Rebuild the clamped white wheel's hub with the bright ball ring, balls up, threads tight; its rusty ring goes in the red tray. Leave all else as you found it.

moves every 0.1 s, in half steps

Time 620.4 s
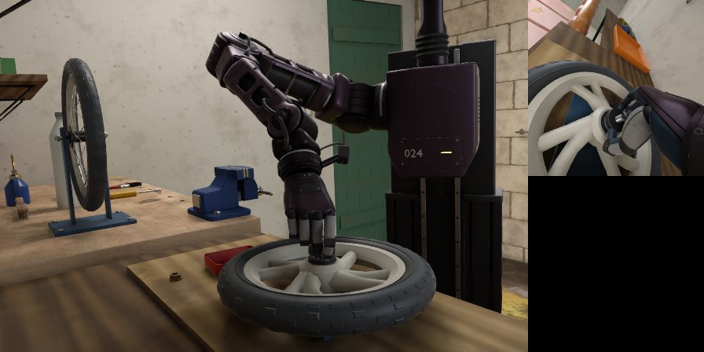C507 R515548392501600500507500400017t513519590i514560590m505538552r492535547l482535543e485469465

R504500499500556502500e478560502
R502500502500578502500e491552483
R502500502498594500500
R502500500498598502500e533498437
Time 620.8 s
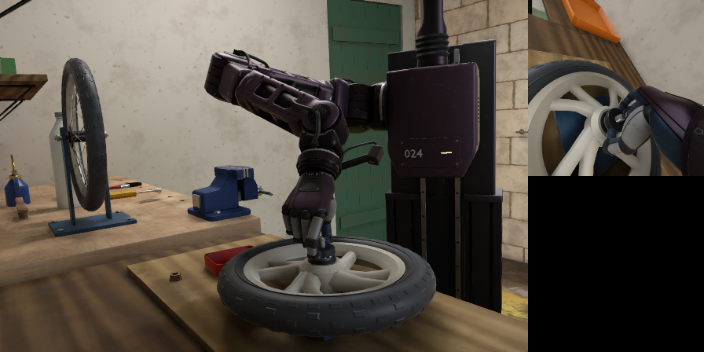C507 R515548392501600500460500409017t513518590i514559590m505538552r492535547l482535543e483478462

R504500501500588502500e545480433
R504500499500570502500e546468443
R502500500500560502500e550462450
R502500502500556502500e553462454
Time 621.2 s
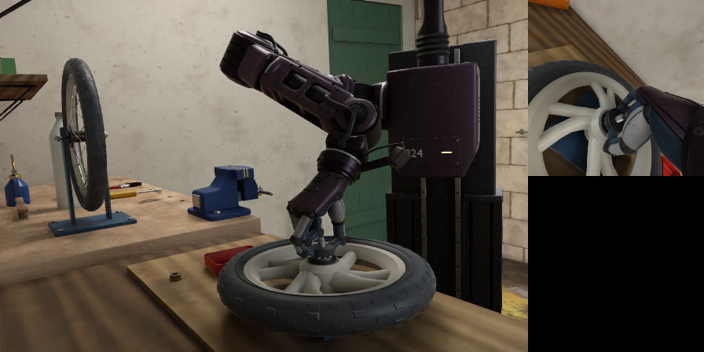C507 R515548392500600499418500443017t512519590i514559590m505538552r492535547l482535543e493472450

R502500502502556502500e555464457
R502500502502554500500e556466461
R502500502500554500500e558470463
R502498500500556502500e553480466
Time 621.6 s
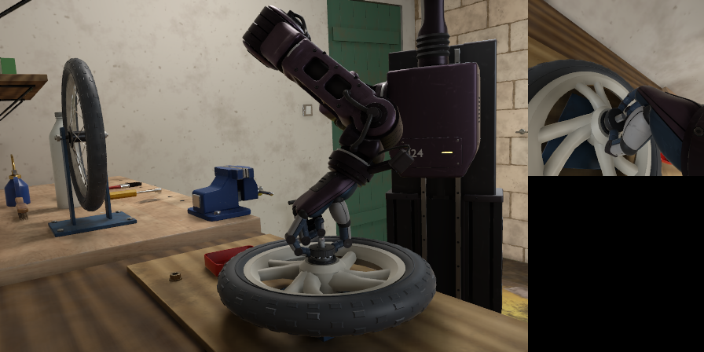C507 R515548392500600499401500484017t510519590i514559591m505538552r492535547l482535543e505465442

R502498500500556502500t508519493i503483493r500501499e541496470
R502500500500556500500e538498473
R502500502500556500500e536500475
R502498498500554500500e535502477
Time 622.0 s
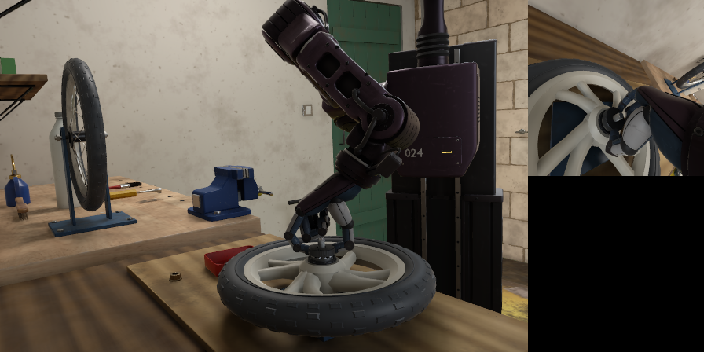C507 R515548393500600499402500520016t509519590i515558591m505538552r492536547l482535543e513464436

R503498493500540500500
R503498491500520500500
hold
Rt512517493
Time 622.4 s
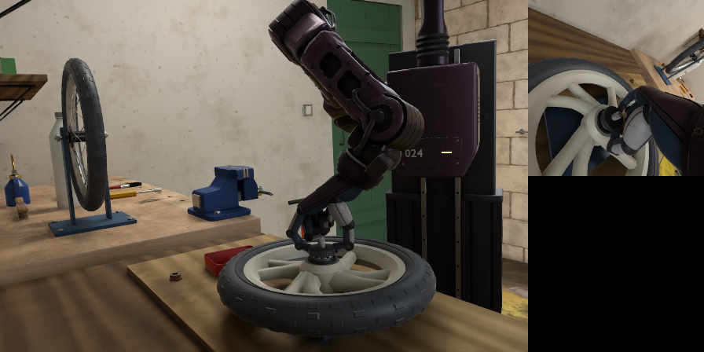C507 R516548394500600500407500537014t509521590i515558590m505538552r492536547l482535543e516464434

Rt510516494i502486494
Rt505508498i501493498
R498498488500496500500t499499500i500499500
R496500489500468500500t499497500i500502500e499486508
R496500489500424500500t500495500i500503500e486472525
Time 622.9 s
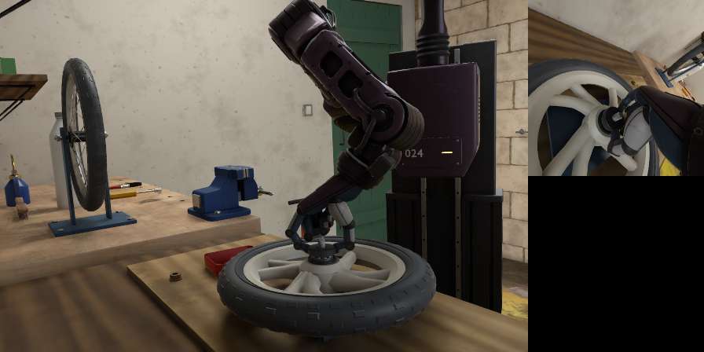C507 R515548393500600499404500529017t507520590i514560591m505538552r492536547l482535543e516463435

R499500492502396500500t502493501i500505500m500499503r500499502l500500501e455480541
R502498498502386500500t505493500i499506500m500499506r500499503l501498503e432492553
R502498500500386498500t506495500i499504500m500499508r500498506l500498504e409516567
R504500499500388498500t504499500i499501500m500500507l500499502e389550581
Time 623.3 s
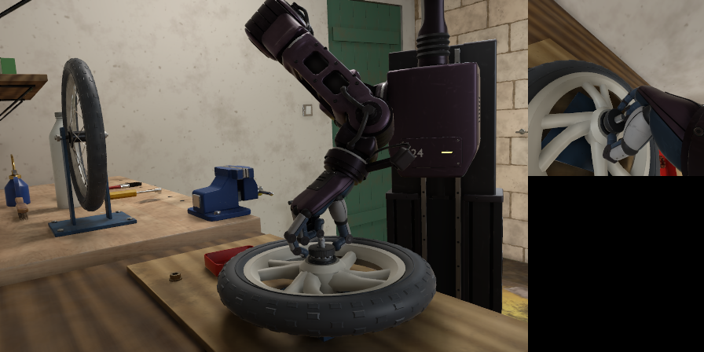C507 R515547392500600500412500453027t511512591i514566591m505536556r492535550l482533546e503461445

R502498500500406500500t502501500m500500506r500500503l500500501e401560579
R500494498498436500500m500501505r500500502l500500501e437546558
R502486498498454500500m500501506e460528546
R504478499500462500500m500501503r500500502l500500501e467520543
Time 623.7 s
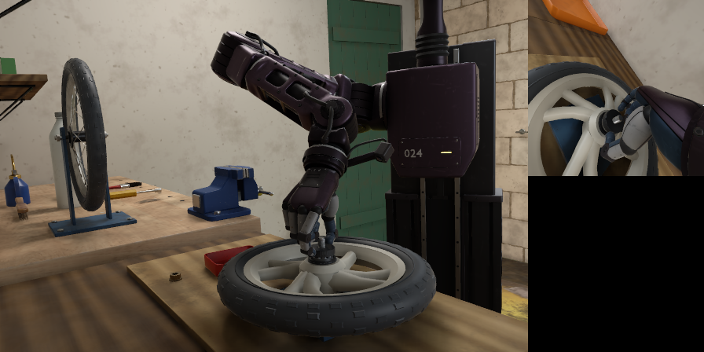C507 R515546392500600500449500414026t513513591i513566591m505536563r492534554l482533547e488471458

R502468502500464500500m499500500l500500501e471514544
R500458502500462500500m500500498r500500501l500500501e479500542
R491454508500464500500l500500501
R479456516500470500500l501500502
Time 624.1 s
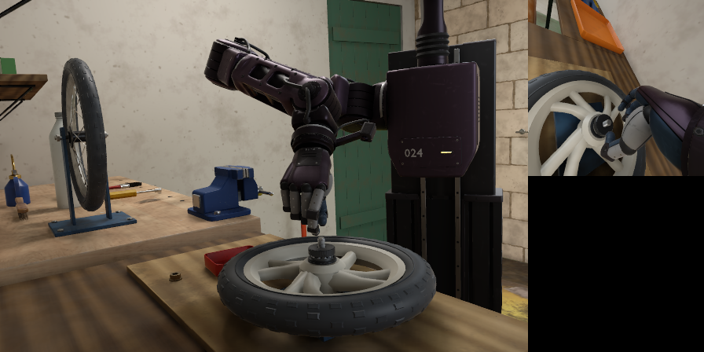C507 R514538392499600500474500404026t513513590i513566591m505537563r492534555l482533548e483471467

R455468531500474500500
R433482545500474498500e466530594
R416494554500474498500
R411500557500474500500
